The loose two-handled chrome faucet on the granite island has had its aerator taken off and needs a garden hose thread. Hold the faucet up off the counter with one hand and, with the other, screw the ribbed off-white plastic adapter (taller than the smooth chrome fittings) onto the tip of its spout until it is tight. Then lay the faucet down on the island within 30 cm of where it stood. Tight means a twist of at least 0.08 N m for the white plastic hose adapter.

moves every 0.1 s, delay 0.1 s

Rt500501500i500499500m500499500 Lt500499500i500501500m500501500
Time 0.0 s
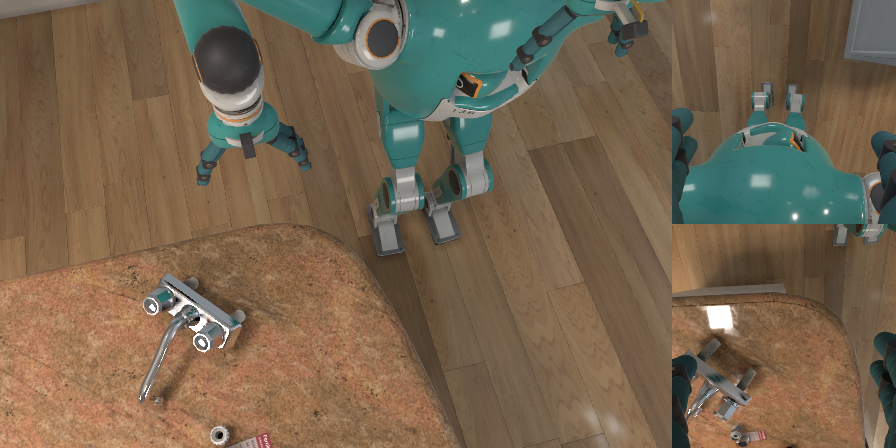C567 R471689353500600501597500525126t500425646i512574647m488574647e452652422 L581662386500600500403500477126t500575645i512426647m488426647e646633408

R499500496499497500500t500509500i500491500m500491500 L496501496500495502500t500491500i500509500m500509500
R498501491499493500500t500512500i500488500m500488500 L490504489499488504500t500488500i500512500m500512500
R496502483497488499500t500511500i500489500m500489500 L484507481498478508500t500489500i500511500m500511500
R494503477495482499500t500508499i500490499m500490499 L478509475498468513500t500491500i500511500m500511500e502505494
R493504473494475499500t500507500i500489500m500489500 L477510473500462517500t500493500i500511500m500511500e505511488
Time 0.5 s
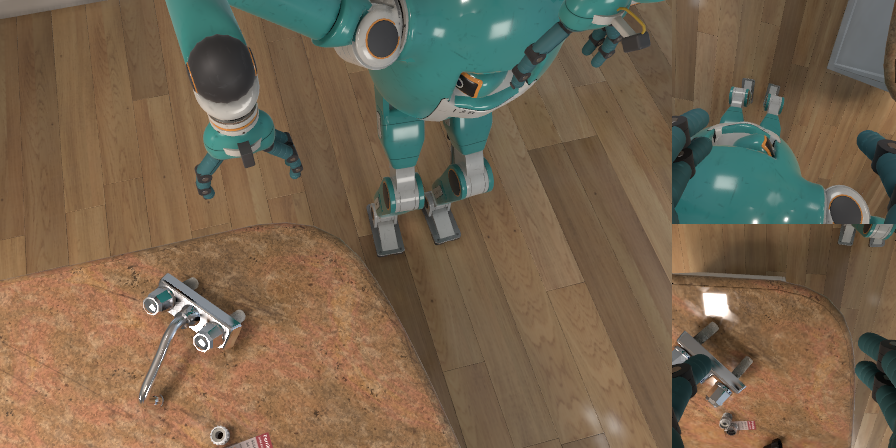C567 R470689348501600497593500538107t500437646i512561647m488561647e451654419 L575664380491600497412490453108t500563646i512438647m488438647e645633407

R493505470492470500500t500506500i500489500m500489500e494513482 L477510474503460518500t500494500i500511500m500511500e508516484
R493507469491468501500t500506500i500488500m500488500e497510486 L479510476505459519500t500494500i500511500m500511500e509519483
R493507471491468502500t500507500i500489500m500489500 L479508478507460520500t500494500i500511500m500511500
R493507473490467502500t500508500i500489500m500489500 L481508479510461522500t500493500i500511500m500511500
R493506474490467503500t500508500i500488500m500488500 L482508480512462522500t500492500i500511500m500511500
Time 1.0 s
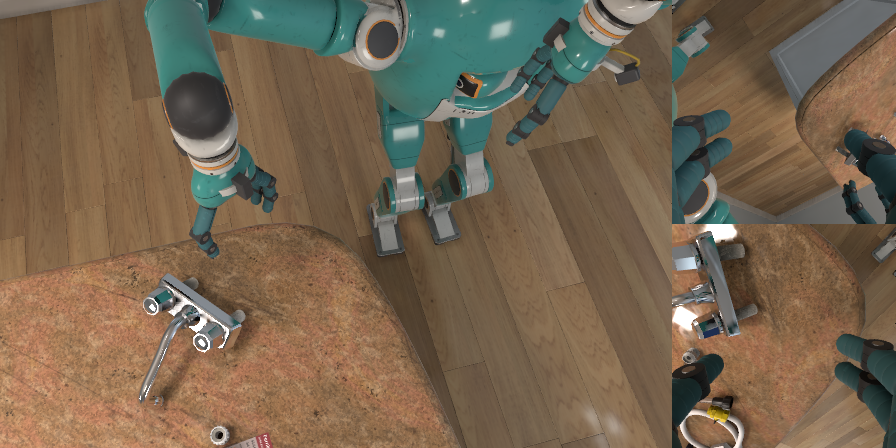C567 R466693331506599484557509582081t500447646i512545647m488545647e448661409 L562669366462592487476477406082t500554646i512455647m488455647e649641400

R494508475490468505500t500508500i500488500m500488500 L483508480515463522500t500491500i500512500m500512500
R494509476489469506500t500509500i500489500m500489500 L483508480517464524500t500491500i500512500m500512500
R494509477489468507500t500509500i500495500m500495500 L483508480519466525500t500491500i500511500m500511500
R494508477490468507500t500509500i500496500m500496500 L483508481521468525500t500491500i500506500m500506500
R494509477490468508500t500512500 L483508481523470525500t500489500i500504500m500504500
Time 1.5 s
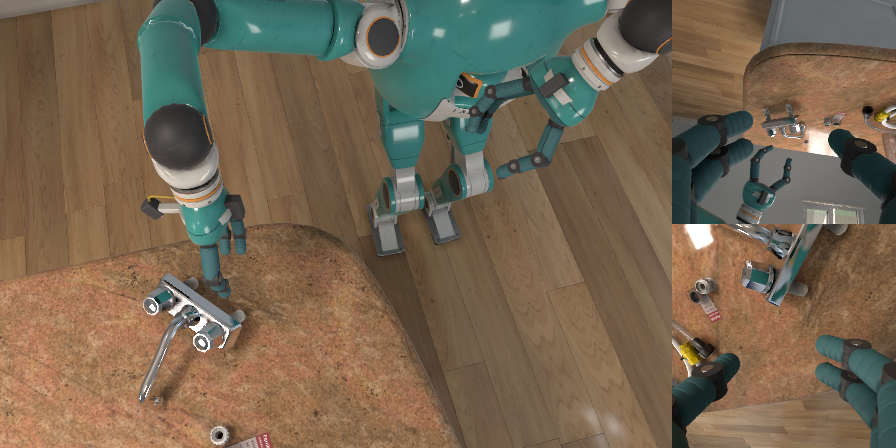C567 R463697317511595471498530596055t500459646i512531647m488531647e446667405 L552673355436574479545513411054t500541646i512471647m488471647e655644399

R494510477490469509500t500504499i500495499m500495499 L483508482524472526500m500501500
R494510478490470510500t500514497i500487497m500487497 L483508482526474527500t500492498i500508498m500508498e503504498
R495510478490469511500t500503499i500498499m500498499 L484508482528476527500t500496500i500501500m500501500
R495510478490469512500t500513497i500493498m500493498 L483507482529479527500t500492498i500505499m500505499
R495511478490469513500t500498501i500506501m500506501 L483508482530481528500t500498500i500497500m500497500
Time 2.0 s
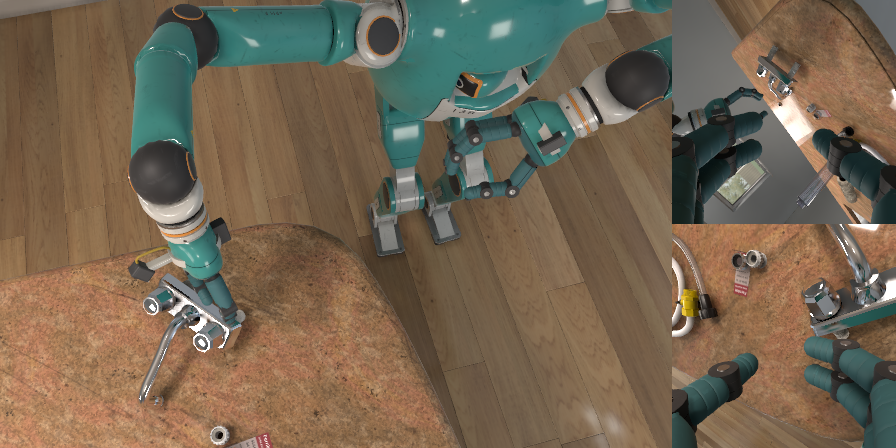C567 R460703305515591461441540570034t500472644i512523645m488523645e445673399 L543677344417549472556573462037t500530645i512476646m488476646e657647397

R494512478492470513500 L483508482532483529500i500497500
R494512479493470514500 L483509482532486529500
R495513478494469515500t500497501i500503501m500503501 L483509481533488529500
R495513478494470515500 L482509481534491529500
R495514478494470514500 L482508481534494529500
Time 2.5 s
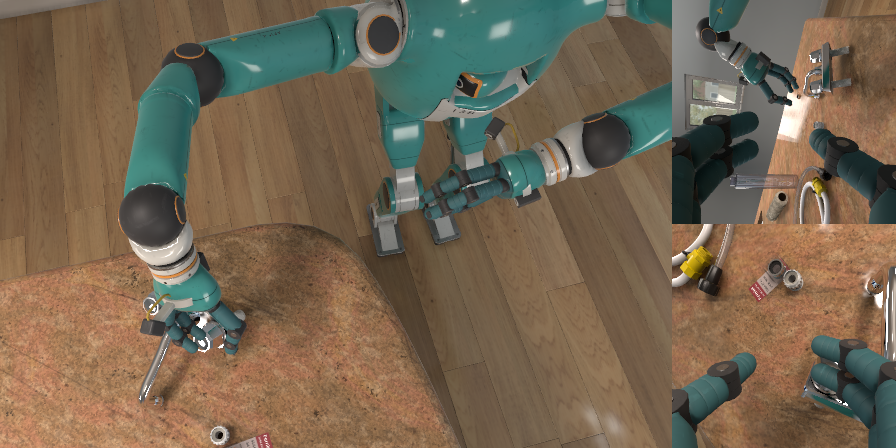C567 R457710293516589458405526518041t500470645i512528646m488528646e446682389 L533681334407518469509595529037t500528645i512473646m488473646e654661387

R495515478494470515500 L482509481534497529500
R495517478494470515500 L481509481534499529500
R495519478495470515500 L480509480534502529500
R495519479495472514500 L479510479534505530500
R495519481495477512500 L478511478533507529500e456568502
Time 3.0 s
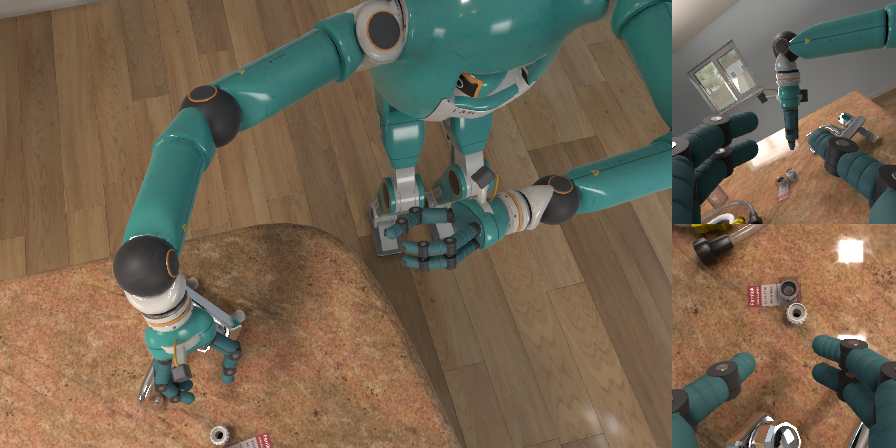C567 R455719281516589458408499461042t500470645i512529647m488529647e453691377 L522685323406487468466549580038t500528645i512473646m488473646e645698375

R496516485497485508500 L480509481528507525500
R497513490 L483506485521507519500
R498508494 L489505490513505512500
R499503498 L495502496
hold
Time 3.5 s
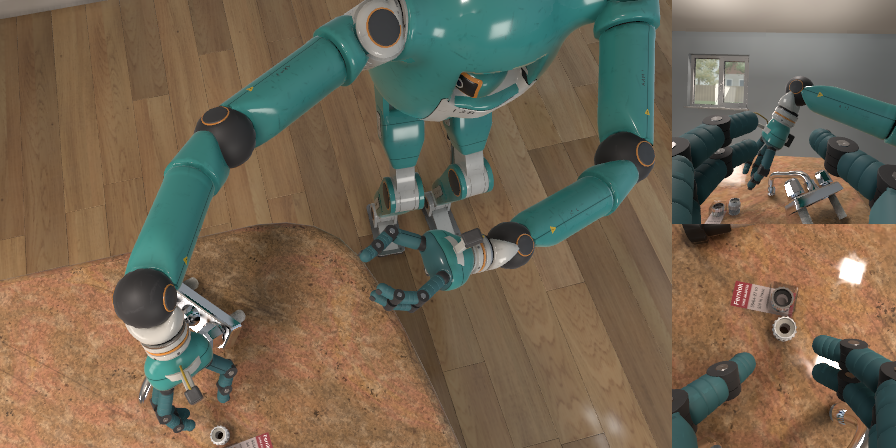C567 R453726274516589458417489445042t500470645i512529647m488529647e458694370 L514688314411466469468500595038t500528645i512473646m488473646e625721377

hold
R501502499t500501500i500499500m500499500
R503509493t500503500i500498500m500498500
R505517488t500509498i500493499m500493499
R506523486t500504499i500497499m500497499
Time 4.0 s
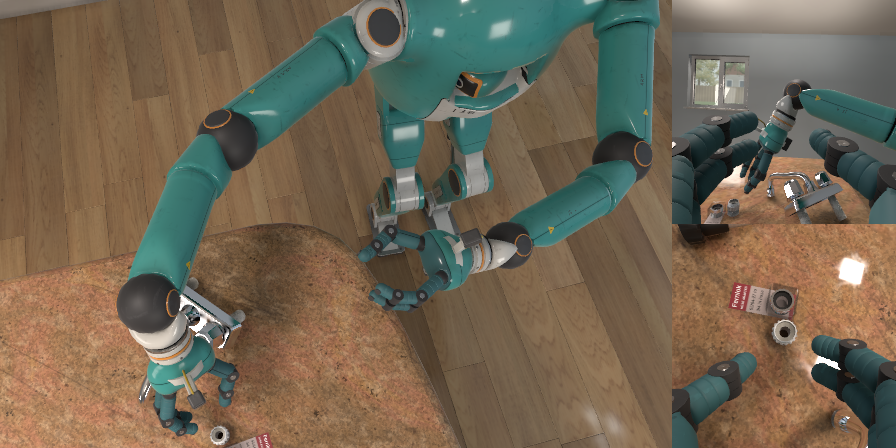C567 R454729273516589458417489445039t500472645i512528647m488528647e459695369 L514688314411466469467500595038t500528645i512473646m488473646e624721377

R505526488t500499500i500501500m500501500
R503523491t500496501i500502500m500502500
R502517494i500502501m500502501
R502512495
R501508496
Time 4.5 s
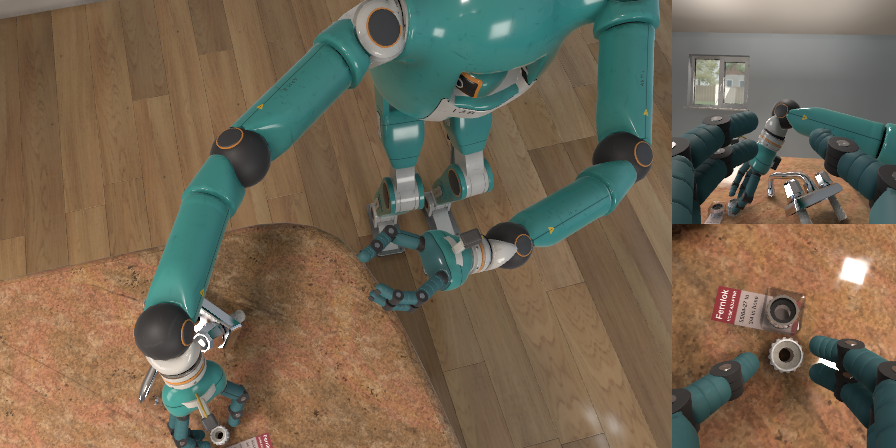C567 R456740268516589458417489445037t500472645i512527646m488527646e464700364 L514688314411466469467500594038t500528645i512473646m488473646e624721377

R501504498
hold
hold
hold
Rt500504500i500495500m500495500
R499501499
